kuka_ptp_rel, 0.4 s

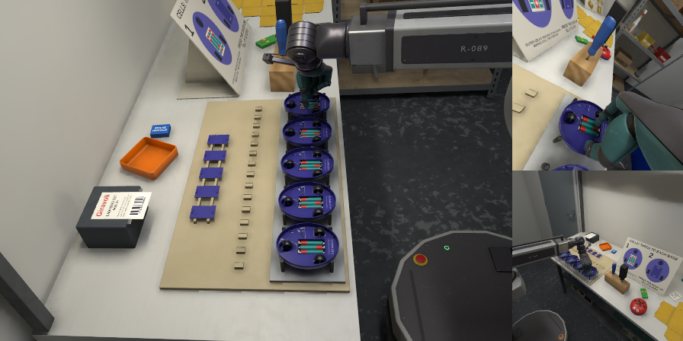R joints 12 84 54 -31 -87 95, 562 -197 75, 3 10 -99, -25 -96 -11, 13, tips 15 25 122, 15 70 123, 6 36 87, -9 31 78, -19 32 70. Torso joints 689. Base. Camera 546 790 778, 13 -71 -69, -99 -8 -10

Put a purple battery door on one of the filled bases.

PTP_REL {A1 -2.27, A2 0.12, A3 1.2, A4 -5.65, A5 -1.93, A6 2.13}
GRIP(12.8)
